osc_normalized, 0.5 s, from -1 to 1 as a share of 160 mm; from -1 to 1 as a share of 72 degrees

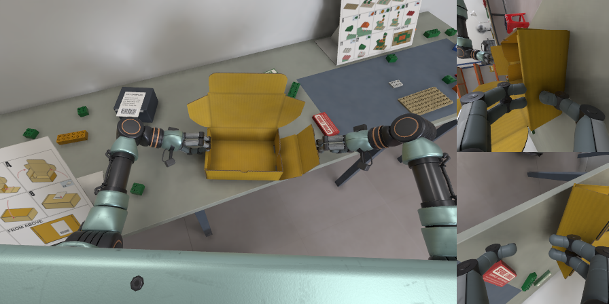R 496 -295 61, 25 53 -81, -17 84 51, 45, tips 0 -32 130, 12 31 130, -12 31 131. L 488 79 63, 8 -90 -44, 12 44 -89, 16, tips 0 18 129, 12 -16 130, -12 -15 130. Base. Head 2 60. Camera 116 1 683, 50 2 -87, 3 -100 0

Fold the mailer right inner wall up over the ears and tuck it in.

[-0.014, 0.140, 0.011, 0.021, 0.000, 0.000, 0.40, 0.000, 0.036, 0.003, 0.000, -0.032, 0.001, 0.000, -0.033, 0.000, 0.000, 0.000, 0.000, 0.000, 0.000, 0.000, 0.98, 0.000, 0.000, 0.000, 0.000, 0.000, 0.000, 0.000, -0.007, 0.000, 0.000, 0.000, 0.000, 0.000, 0.000]
